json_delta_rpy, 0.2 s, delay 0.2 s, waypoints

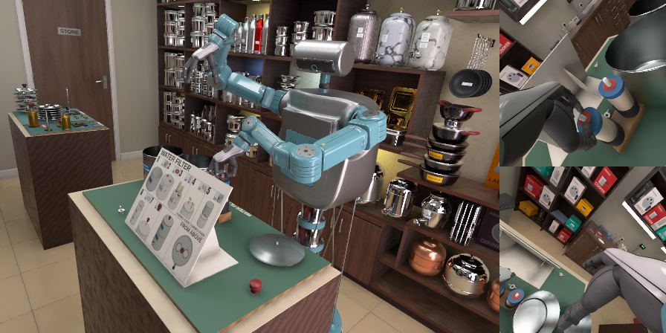R 442 -239 514, 0 0 -100, 100 0 0, 96, tips 15 -12 123, 21 106 124, 4 106 125. L 435 -66 178, 1 0 -100, -98 22 -1, 14, tips 17 -26 107, 18 -66 109, 6 -45 65. Base. Camera 997 896 632, -54 -77 -34, -83 55 7

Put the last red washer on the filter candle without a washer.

{"right": {"position": {"x": 0.2, "y": -0.2, "z": 0.0}, "rotation": {"roll": -0.1, "pitch": 0.0, "yaw": 0.0}}, "left": {"position": {"x": 0.0, "y": 0.0, "z": -4.9}, "grip": 0.00, "thumb": {"thumb_x": -0.1, "thumb_y": -3.4, "thumb_z": -1.4}, "index": {"index_x": 0.8, "index_y": 5.1, "index_z": -1.9}, "middle": {"middle_x": 0.0, "middle_y": 0.0, "middle_z": -0.1}}, "base": {"forward": 0.2, "left": 0.1, "turn_left": 0.0}}
